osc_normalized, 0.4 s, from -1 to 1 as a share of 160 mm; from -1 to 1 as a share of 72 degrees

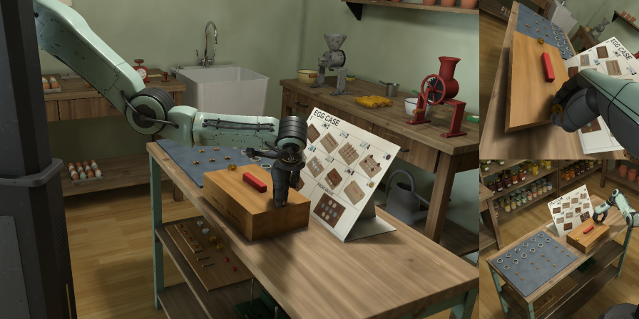R 153 -630 105, 0 0 -100, 100 -6 0, 17, tips 20 38 148, 31 75 149, 7 75 150, -13 49 72. Base. Camera -1001 -586 674, 93 6 -37, 8 -100 4

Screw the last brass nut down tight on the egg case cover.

[-0.002, 0.008, -0.004, 0.000, 0.001, -0.395, 0.96, 0.003, 0.053, -0.030, -0.001, -0.024, -0.011, 0.002, -0.026, -0.013, 0.000, 0.007, -0.018, 0.000, 0.000, 0.000]
